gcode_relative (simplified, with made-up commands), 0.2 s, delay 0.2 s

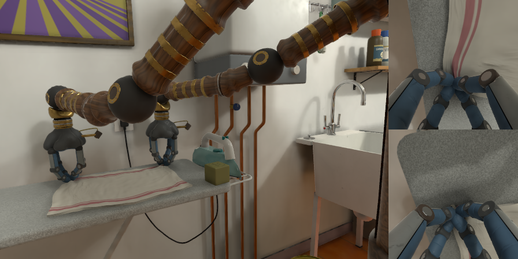R 702 271 898, 2 2 -100, -57 82 0, 0, tips 0 -7 177, 16 3 176, 4 4 169, -9 4 178. L 713 619 897, 0 0 -100, -72 -70 0, 0, tips 0 12 172, 16 3 176, 1 -7 176, -13 3 175. Camera -236 591 1181, 88 -44 -15, -45 -89 -4

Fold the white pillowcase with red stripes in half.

T1 G91 G1 X-5.1 Y6.6 Z12.1
T2 G91 G1 X-5.9 Y-3.8 Z12.5
T2 M100 (ring) -0.5 -0.5 1.4
